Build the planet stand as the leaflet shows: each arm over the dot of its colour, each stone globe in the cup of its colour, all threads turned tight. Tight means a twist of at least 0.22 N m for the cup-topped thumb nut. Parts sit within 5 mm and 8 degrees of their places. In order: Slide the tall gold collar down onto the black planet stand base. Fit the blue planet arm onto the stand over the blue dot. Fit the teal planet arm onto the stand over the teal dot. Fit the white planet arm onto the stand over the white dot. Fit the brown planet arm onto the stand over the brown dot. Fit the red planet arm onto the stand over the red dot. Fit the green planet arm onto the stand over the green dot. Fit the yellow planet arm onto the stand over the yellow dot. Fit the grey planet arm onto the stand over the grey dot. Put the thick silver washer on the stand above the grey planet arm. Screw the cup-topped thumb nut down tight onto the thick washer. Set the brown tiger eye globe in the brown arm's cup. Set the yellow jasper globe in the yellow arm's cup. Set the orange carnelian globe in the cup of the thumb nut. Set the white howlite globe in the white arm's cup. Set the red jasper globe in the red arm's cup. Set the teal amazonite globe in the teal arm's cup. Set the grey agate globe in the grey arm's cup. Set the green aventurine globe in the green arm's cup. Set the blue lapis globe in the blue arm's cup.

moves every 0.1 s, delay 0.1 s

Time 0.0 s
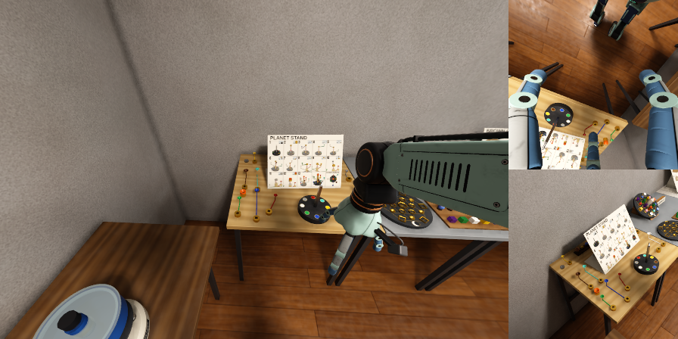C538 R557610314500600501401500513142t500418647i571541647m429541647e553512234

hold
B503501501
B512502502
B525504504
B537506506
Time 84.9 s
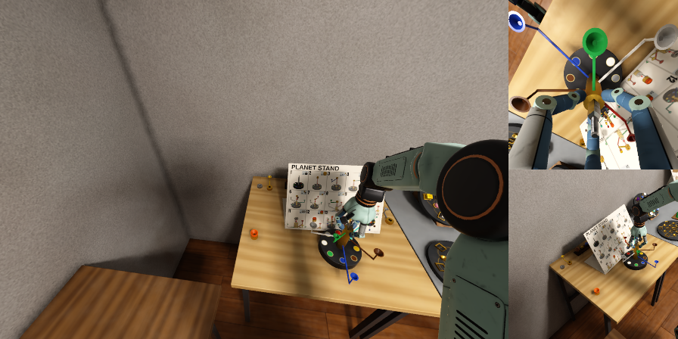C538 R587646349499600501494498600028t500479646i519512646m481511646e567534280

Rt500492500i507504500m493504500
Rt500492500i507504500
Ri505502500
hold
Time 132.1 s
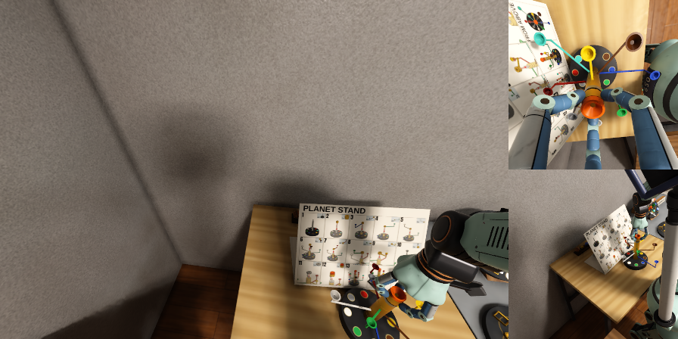C538 R588632291500600502427501432028t500478646i519510646m481511645e554513234

R499501500499558501500
R499501500499559500500
R499501499500559500500i482491491m515488491
R499501499500560501500
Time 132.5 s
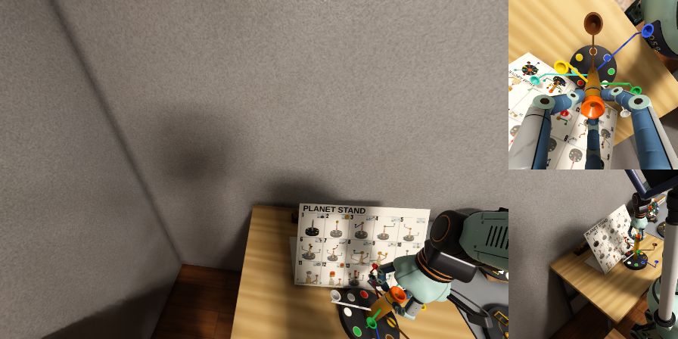C538 R587632291500600501400500504028t500478646i519509646m481511645e554513234

R500501500500559501500
R500501500499560501500
R499501500499559501500
R500501500500558500500
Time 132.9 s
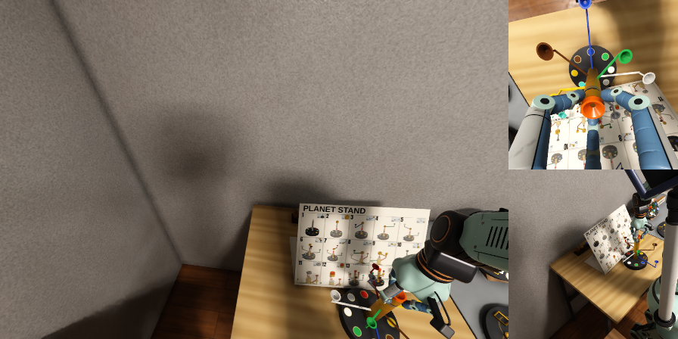C538 R588632291500600502441499581028t500478646i519510646m481511645e554513234

R500501500500559500500
R499501500500560501500
R500501500500560501500
R500501499500559501500
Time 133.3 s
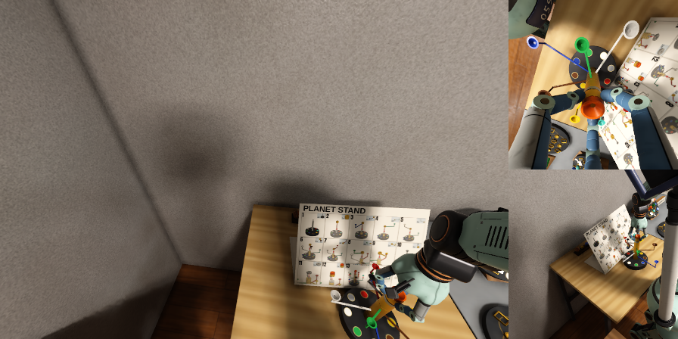C538 R588632291500600502526498597028t500478646i518510646m480511645e554513234

R499501499500559501500
R500501499499559500500
R500501500499558500500
R499501500500559501500
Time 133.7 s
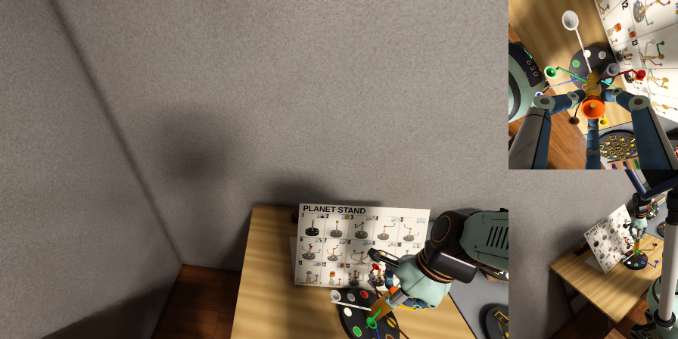C538 R588632291500600501591500541028t500478645i519510646m481511645e554513234

R499501499500560501500
R499501499500559500500
R499501499499559500500
R499501499499559501500
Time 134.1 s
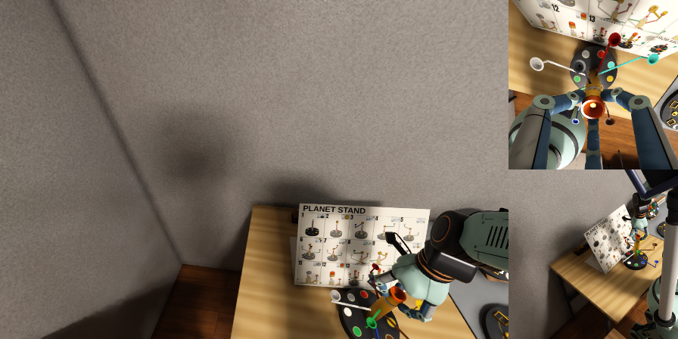C538 R588632291500600502589501455028t500478645i519510646m481511645e554513234

R499501500500559501500
R499501499500560500500
R499501499499559500500
R499501500499556501500
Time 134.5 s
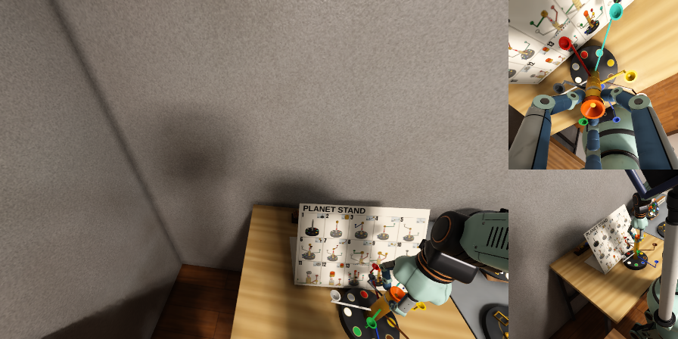C538 R588632291500600502522502402028t500478646i519510646m481511645e554513234

R499501500500535500500i482492491m514488492
R499501500500512500500
hold
hold
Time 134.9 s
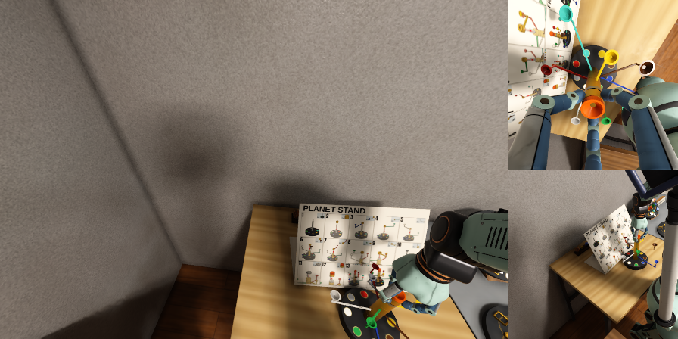C538 R588632291500600502469502405028t500478646i519510646m481511645e554513234

R500499500500500500500
hold
hold
hold
